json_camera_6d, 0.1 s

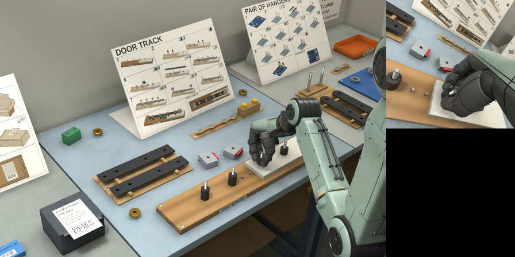R 197 84 1459, -4 82 57, -40 -54 74, 14, tips 20 38 149, 31 71 150, 8 71 151, -13 51 67. Base. Camera 1812, 4 -82 -57
{"arm": {"position": [0.197, 0.084, 1.459], "rotation": [-0.916, 0.200, -0.348, -0.399, -0.538, 0.742], "gripper": 0.014, "thumb": [0.020, 0.038, 0.149], "index": [0.031, 0.071, 0.150], "middle": [0.008, 0.071, 0.151], "ring": [-0.013, 0.051, 0.067]}, "base": [0.000, 0.000, 0.000]}

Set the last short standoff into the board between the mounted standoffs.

{"arm": {"position": [0.197, 0.092, 1.463], "rotation": [-0.916, 0.201, -0.348, -0.400, -0.541, 0.740], "gripper": 0.000, "thumb": [0.021, 0.058, 0.143], "index": [0.029, 0.062, 0.147], "middle": [0.008, 0.061, 0.146], "ring": [-0.013, 0.051, 0.067]}, "base": [0.000, 0.000, 0.000]}
